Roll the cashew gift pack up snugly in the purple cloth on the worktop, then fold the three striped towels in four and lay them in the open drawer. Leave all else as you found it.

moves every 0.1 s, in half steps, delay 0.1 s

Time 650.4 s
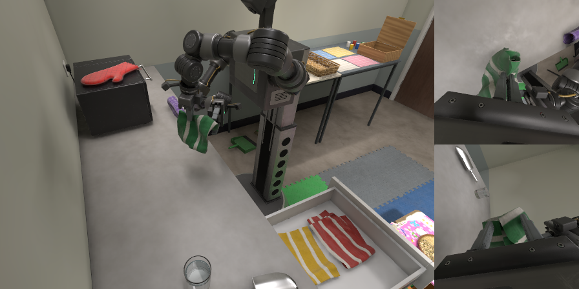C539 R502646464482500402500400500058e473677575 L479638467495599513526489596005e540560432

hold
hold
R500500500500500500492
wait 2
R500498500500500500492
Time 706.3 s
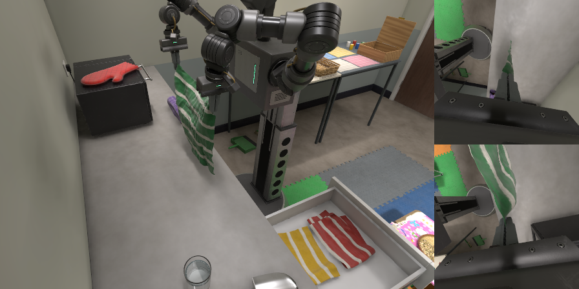C539 R461615534508599485409501458002e456550607 L502615445494599516409501458002e572546432

R549506527505498497500e519476520 L554506516497500495500
R558506532507498496500e513484518 L563508518497502495500
R562508534507500496500 L568508520498502492500
R561510533508500498500 L568508520498502492500
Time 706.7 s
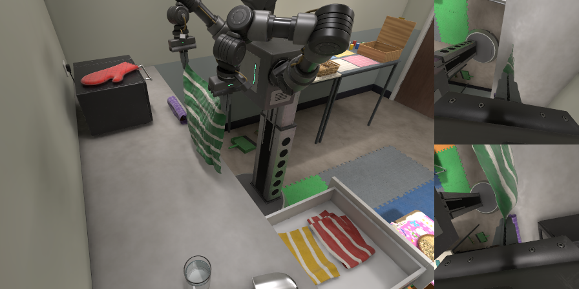C539 R472616539509599489410503457002e460545611 L513616448497599514409503458002e579546430

R559508533507500496500 L567508518498500492500
R561508533507498496500 L567510518496500493500
R561508533507498496500 L567510518498502492500e536518487
R558512532507498496500 L565510519498502492500e532522484
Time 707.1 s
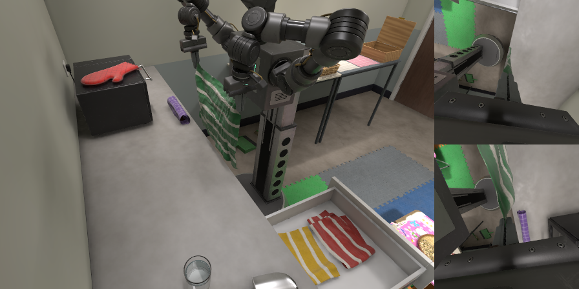C539 R484618546510599494410507458002e460545613 L527618452502599512409506458002e587549428

R549520527507500496500 L555518517498500492500
R539532521505500497500 L542530513
R522548514505498497500e485516483 L524548508500502496500
R510560506503498496500e480524478 L511560504500502496500
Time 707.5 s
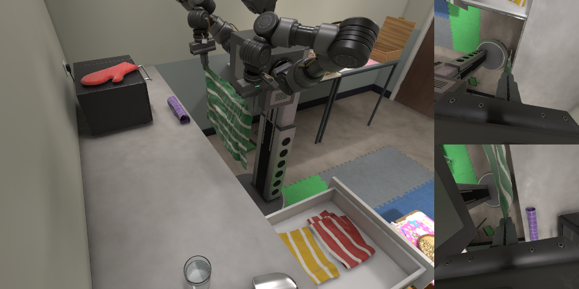C539 R493623551511599498410509458002e459546612 L537623455506599511410510458002e593553425

R503566501503500496500 L503568501500500496500
R500568500503500496500 L500568500500500496500
R501568502 L501568502
R501566502501500497500 L501566502501500497500
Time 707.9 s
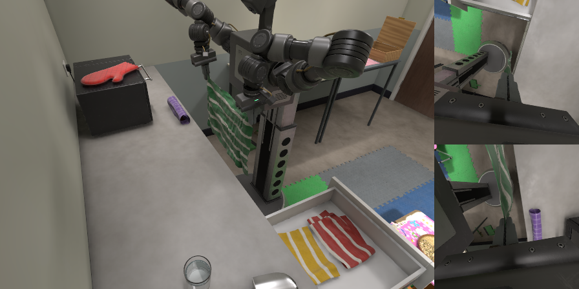C539 R494636551514599500410513457002e455551607 L538636455509599511410513459002e590558421

R492556497502500499500 L492556497e467536478
R479544490 L479544490499500498500e460528482
R460530482502500499500 L462528481e456514493
R447518475 L447516475
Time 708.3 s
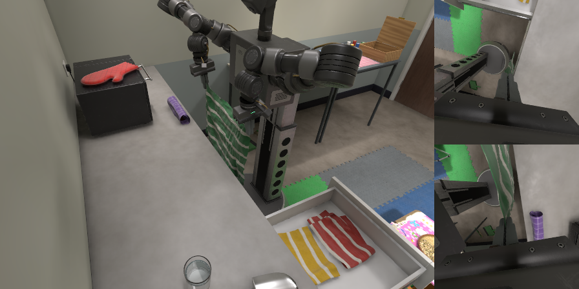C539 R492646550514599501410514458002e450559601 L537646455510599511410514459002e583565417

R440510474 L439510472
R438506475501500502500 L438508473497500499500
R439508472e499504489 L439508472
R439510472 L439508472
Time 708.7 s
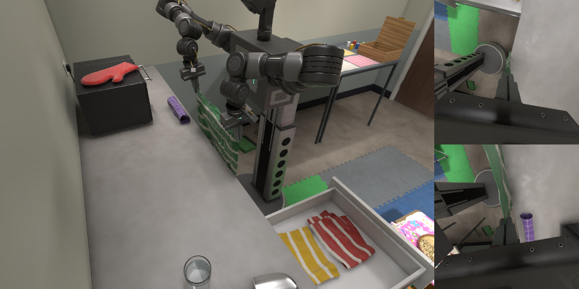C539 R479649545515599502410514458002e448563600 L524649449511599510410515459002e573565417

R439510472501500502500 L439510472
R439512472 L439512472e453498512
R440516474499500503500 L442516473499500503500
R443522475 L443520475497500504500
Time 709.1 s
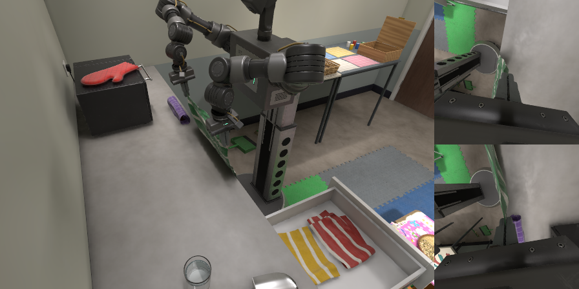C539 R467651539514599503410514458002e447565597 L511652443511599510410514459002e563565419

R445526474498500505500 L443526475497500504500
R444526472 L442528473497500504500
R442526473498500505500 L444528472497500504500
R443528475 L445526474497500504500
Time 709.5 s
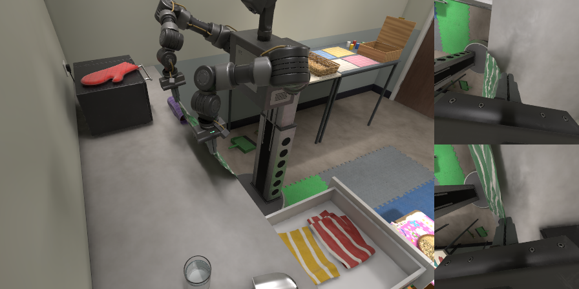C539 R456656533512599502410512458002e446568593 L500657437509599508410512458002e553567421

R443528475497500504500e501516475 L443526475
R446526476e502516472 L443526475499502503500
R443526475e498528470 L445526474e454530507
R443528475 L445526474499500503500
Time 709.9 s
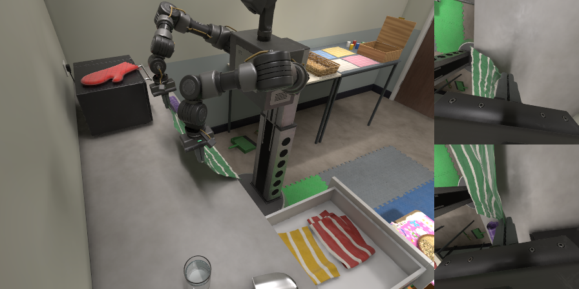C539 R444662528511599501410510458002e446572587 L489662432508599508409510459002e543571423

R442528473499500503500 L442528473
R444526472 L442526473499500503500
R442524473497500504500 L443524475497500504500
R442520473496500506500 L442520473496500506500
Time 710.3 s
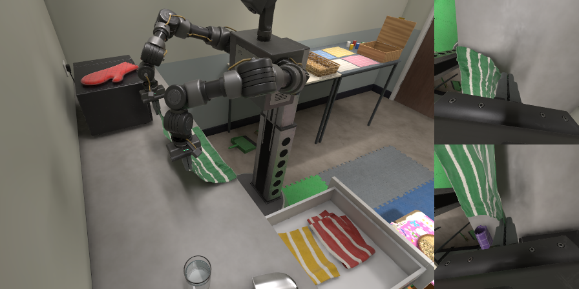C539 R433668523510600501410509458002e446578580 L477668427507599508410509458002e533577426

R440518474497500508500 L440518474495500509500e457534517
R442518473497500508500 L440518474495500509500
R447516475497500508500 L447516475497500508500
R456514479496500506500 L455512477496500506500
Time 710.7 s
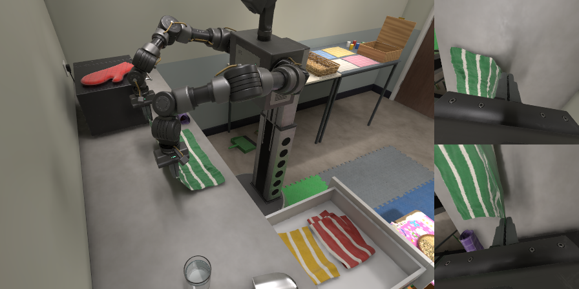C539 R421671517505600499409504458002e448584572 L465671421502600505409504458002e524583430

R466508486496500506500 L466508486496500506500
R478506491 L478506491
R487502495499500503500 L488502495
hold
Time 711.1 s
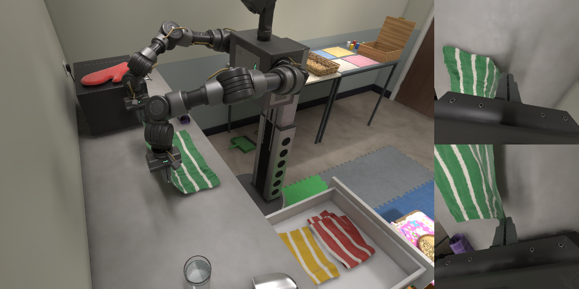C539 R415673515502600497409501458002e450588567 L459673418499600504409500458002e519587433

hold
hold
hold
hold
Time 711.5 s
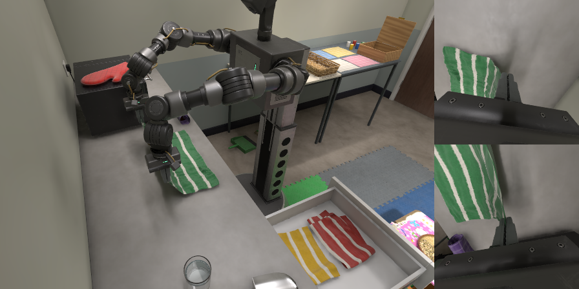C539 R414673514502600497409500458002e450588567 L459673418499600503409500458002e518587434

hold
L501500502
hold
hold
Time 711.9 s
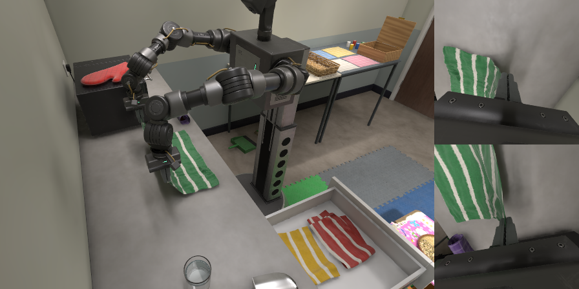C539 R414673514502600497409500458002e450588567 L459673418499600503409500458002e518587434

hold
hold
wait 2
R506500504499500503500 L504500504498500501500
R512502507498500505500 L511500508497500504500
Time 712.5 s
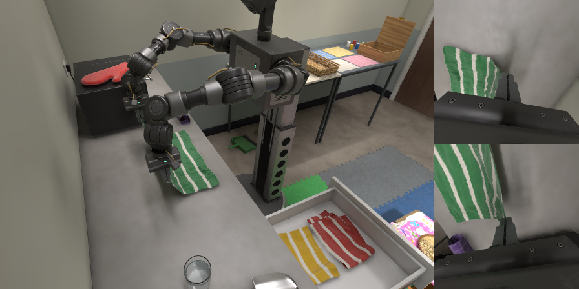C539 R414673514502600497409500458002e450588567 L459673419499600503409500458002e518587434

R520500513499500507500 L519500511495500507500
R526500516498500510500 L525498514495500507500
R532500520499500512500 L532500520494500510500
R537500522497500513500 L537502522492500511500
